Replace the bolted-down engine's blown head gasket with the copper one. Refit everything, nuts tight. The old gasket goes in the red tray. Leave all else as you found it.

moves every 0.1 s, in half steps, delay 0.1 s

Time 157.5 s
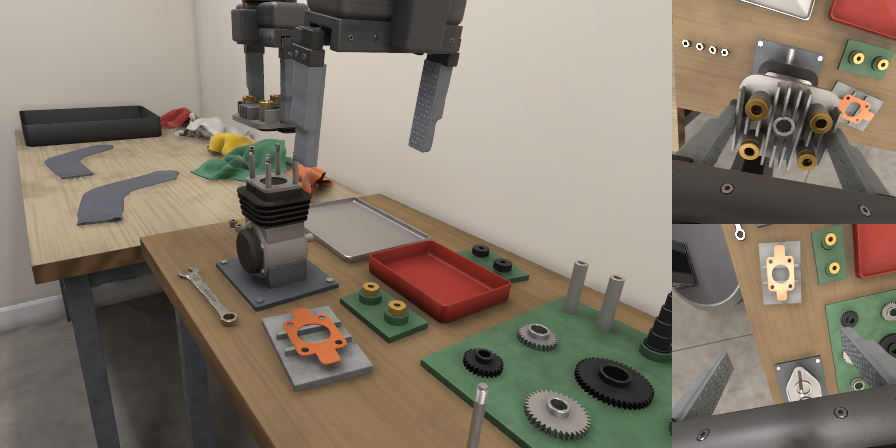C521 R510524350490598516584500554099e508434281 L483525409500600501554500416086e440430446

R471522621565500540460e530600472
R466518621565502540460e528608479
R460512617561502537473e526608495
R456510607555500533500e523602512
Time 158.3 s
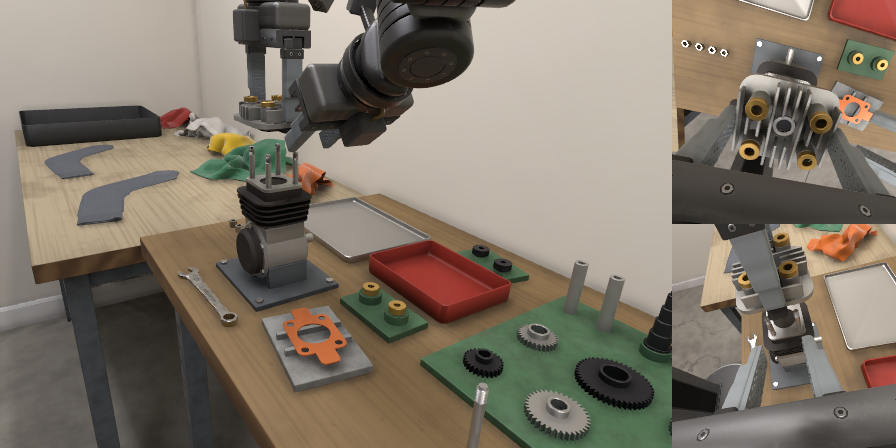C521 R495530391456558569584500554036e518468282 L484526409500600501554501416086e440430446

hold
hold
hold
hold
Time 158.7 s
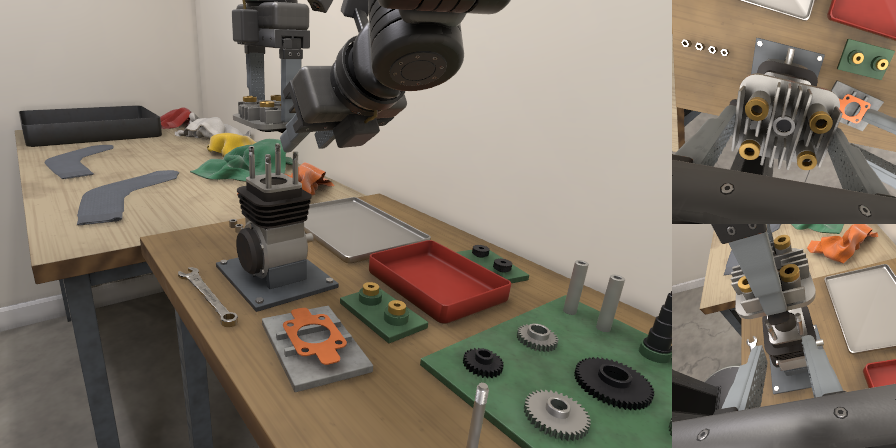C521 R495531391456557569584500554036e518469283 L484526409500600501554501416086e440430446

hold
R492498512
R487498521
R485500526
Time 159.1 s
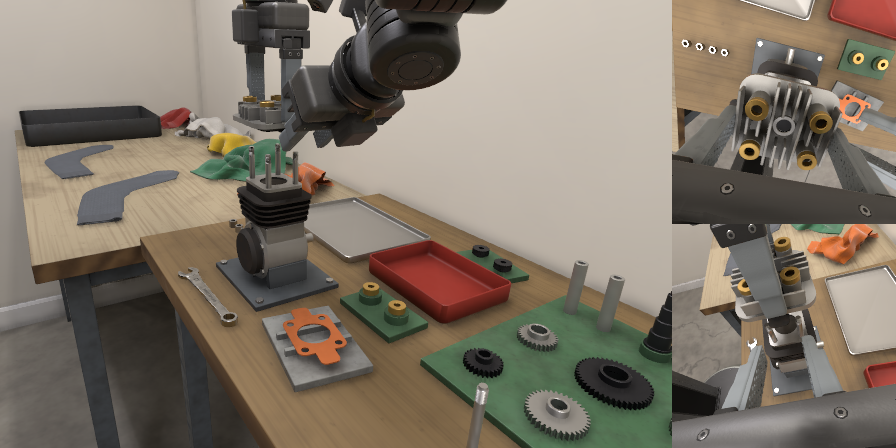C521 R494530393456557569584500554036e519469284 L484526409500600501554501416086e440430446

R485500526
R485498526
R486498523
R491498515
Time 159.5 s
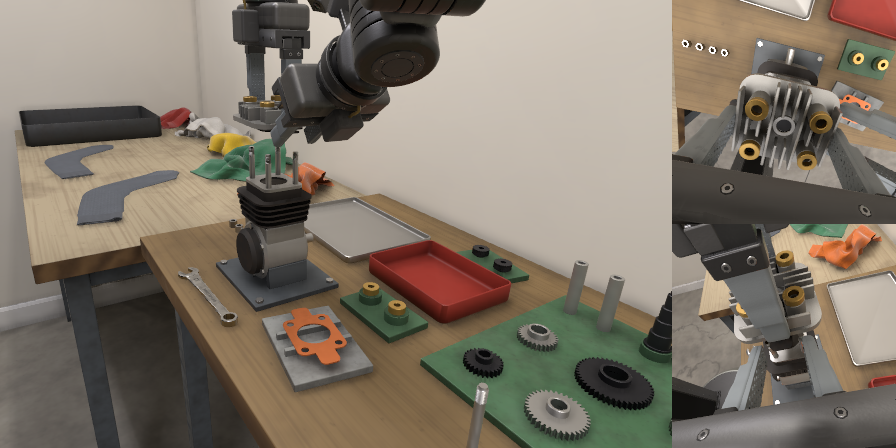C521 R491531399456558569584500554036e520469289 L484526409500600501554501416086e440430446

hold
R498498501
hold
R498498501502500499464
hold
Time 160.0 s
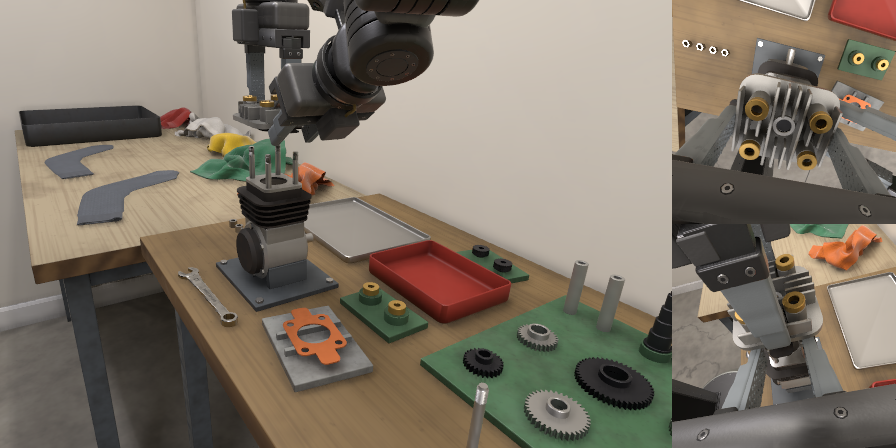C521 R490531399456558569584500554036e520470291 L484525409500600501554501416086e440430446

hold
hold
hold
R498502501
R501506497
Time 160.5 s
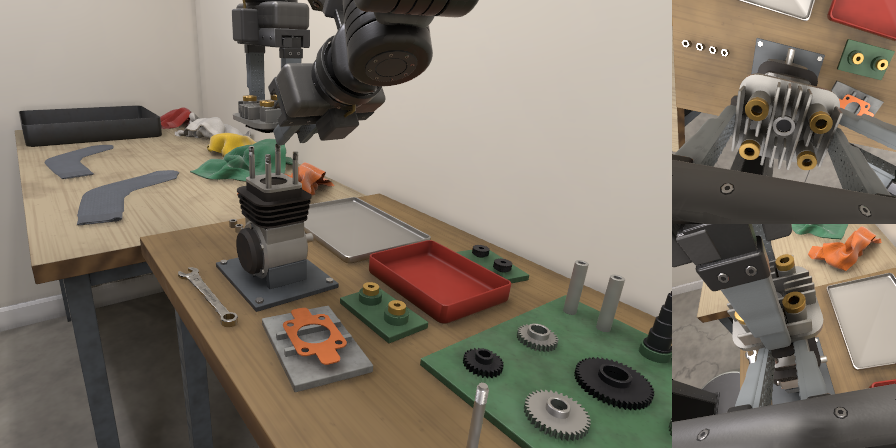C521 R490531400456557569584500554021e520470291 L484525409500600501554501416086e440430446

R514510477
R530510453
R549506431e487492438
R565502427 L498496501
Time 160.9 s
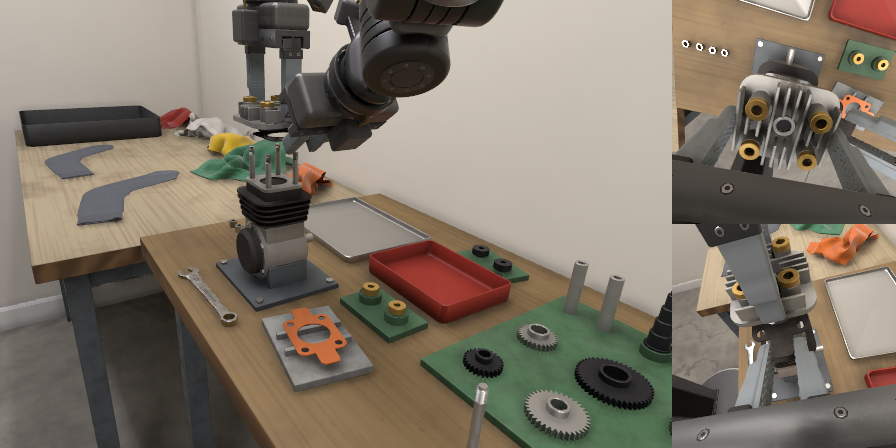C521 R494532393456557569584500554021e519471286 L484526409500600500554500416086e440430446

R586504451495500498500 L489496515
R600510484491500495500 L476494532
R605514517485500491500 L467492551
R604516536482502488500 L460492560
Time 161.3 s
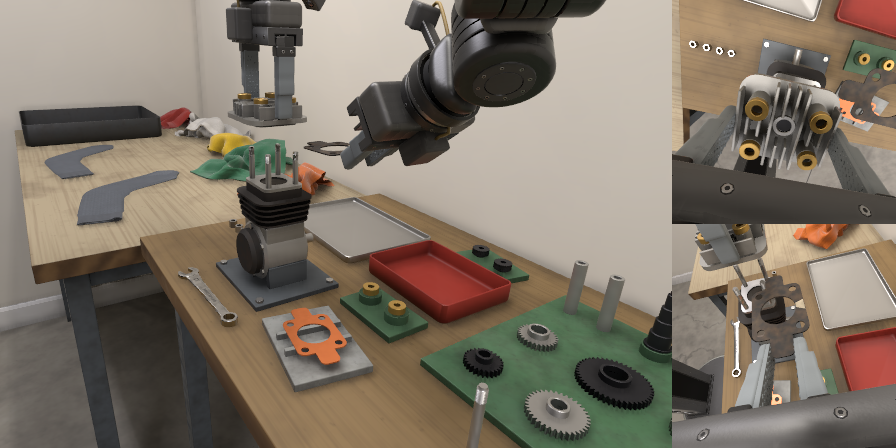C521 R513534385457561567584500554021e518468280 L481525413500600501554501416086e438429449

R602518542482502488500 L457490564e460484554
R601528538482504488500 L457488562e455484554
R595544534482504488500 L457488557e455486552
R584564530479502487500 L457490557e455488552
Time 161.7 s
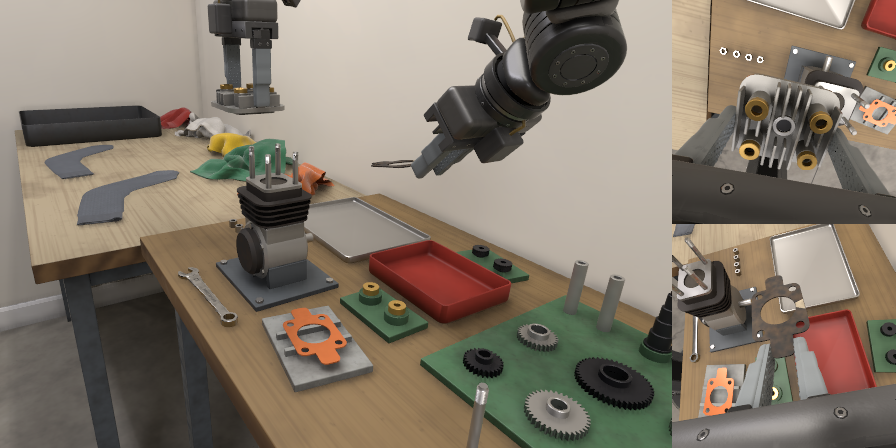C521 R535539393463572559585500553021e520465299 L472523426500600500554500416086e430426461

R562584524482502488500 L458490561e454490550
R543596519485504489500 L457490562e449492550
R521590509490502491500 L456490560e448492546
R508570503 L458488559e447492544
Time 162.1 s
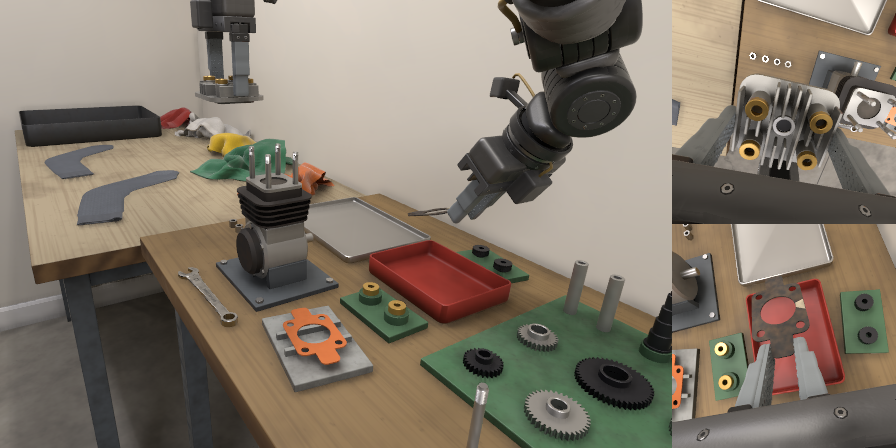C521 R547557397470581550586500551021e520472319 L462522439500600500554500416086e419424472

R502538499 L459488556e446494542
L461490551e448496537
L469492544e458498529
L477494533e467498520
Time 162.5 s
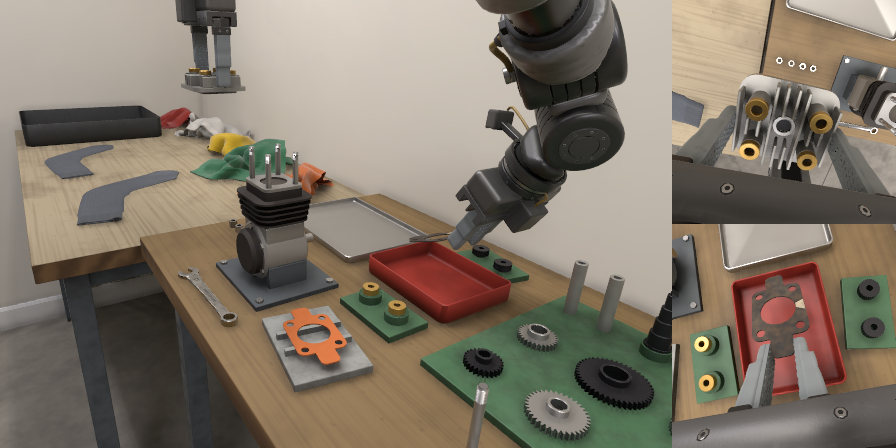C521 R548564397471582549586499551021e519478323 L454520451500600500554500416086e408423481

L487496516e482498510
L495496504e493498503
Le500498500
hold
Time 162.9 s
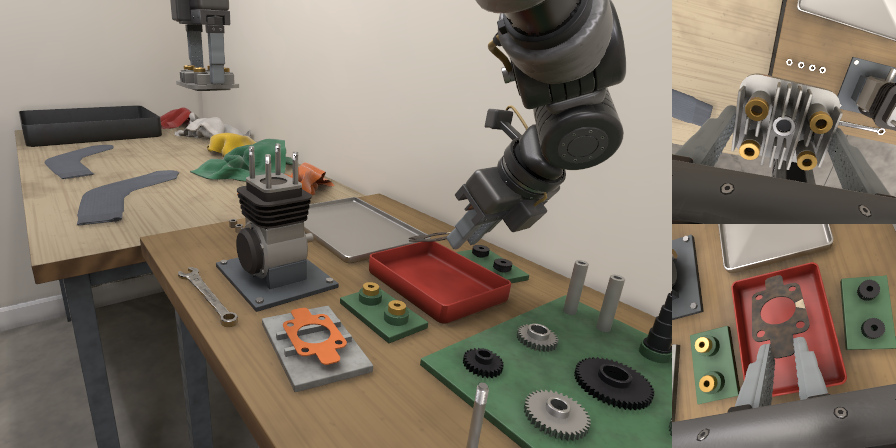C521 R548564397471582549586499551021e519478323 L452519454500600501554501416086e403423484

R498504501
R497522499
R499542498499502503500
R501554497
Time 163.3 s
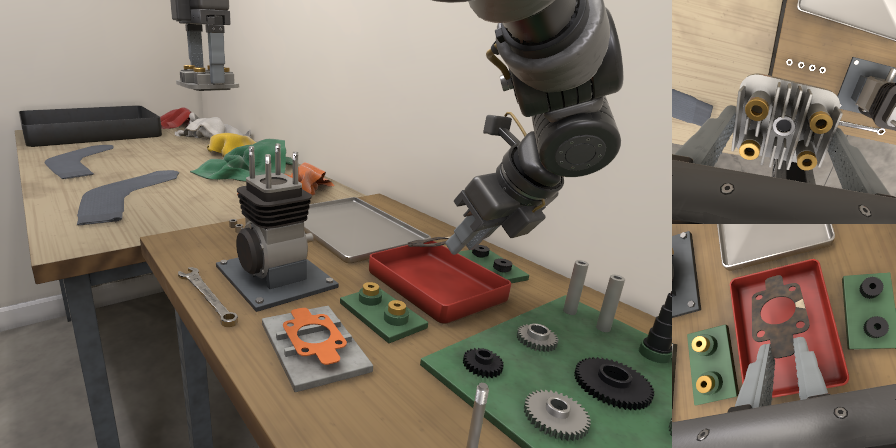C521 R547567397471582549586500551021e519480324 L452519454500600501554501416086e404423484

R499556498500500500500
R500546500
R500536500
R500532500
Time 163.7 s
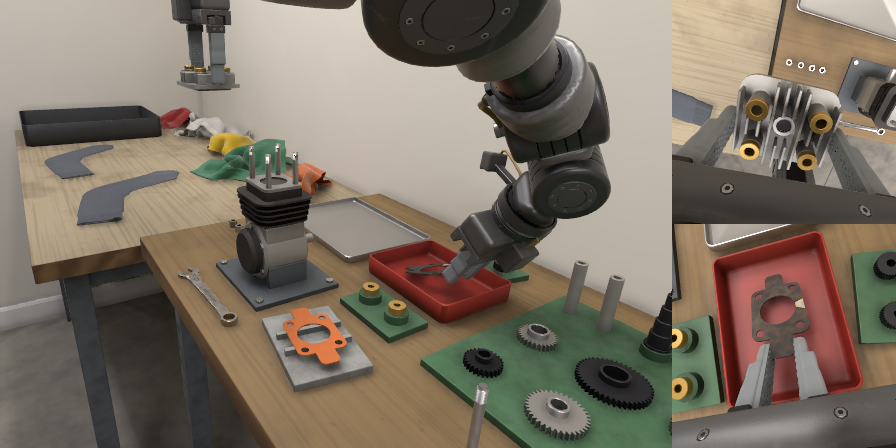C521 R548577397470582549586500551021e518488327 L452519454500600501554501416086e404423484

R498530501
R498520501
hold
hold
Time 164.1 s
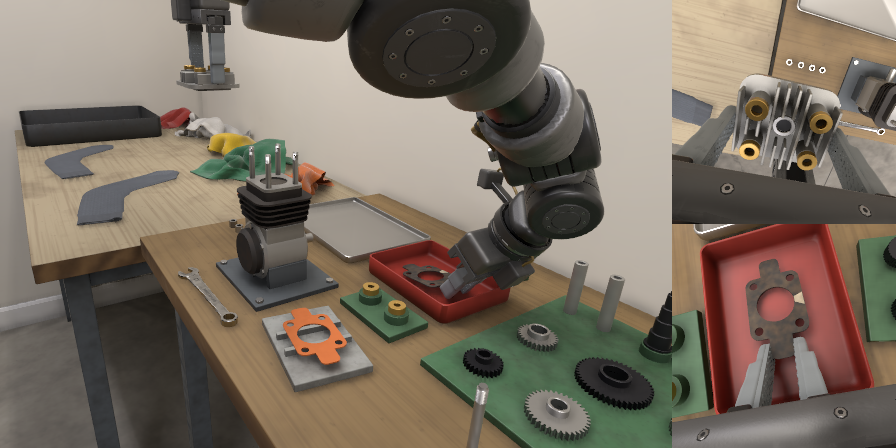C521 R548583397470582549586500551021e516493329 L452519454500600501554501416086e404423484

R499500498
hold
hold
R502500499500500500523
hold
